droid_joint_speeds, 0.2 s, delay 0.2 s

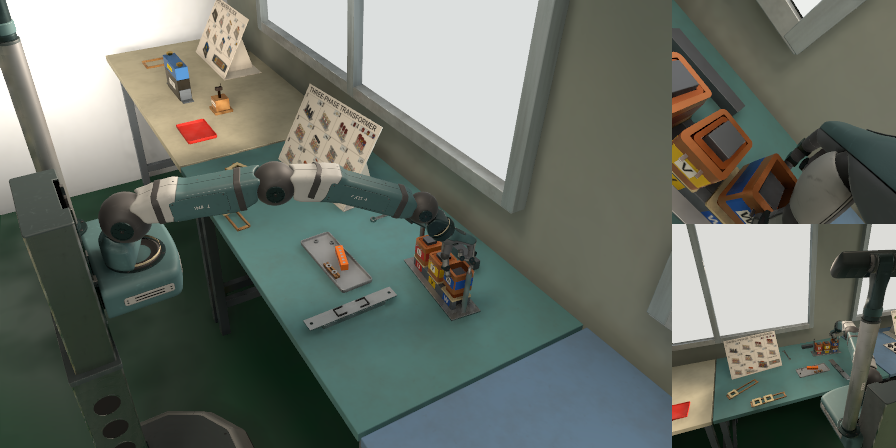R joints 22 73 38 30 -19, 799 -300 968, -2 -21 -98, 99 -12 0, 35, tips 16 12 125, 15 79 125, 7 45 63. Torso joints 726. Base. Camera -70 -1201 1994, 39 71 -59, 87 -49 -1

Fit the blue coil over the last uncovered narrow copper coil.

[0.00, 0.01, 0.02, -0.03, 0.00, 0.79, -0.005, 0.004, -0.002, 0.000, -0.005, -0.002, 0.000, 0.000, 0.000, 0.000, 0.000, 0.000, 0.00]
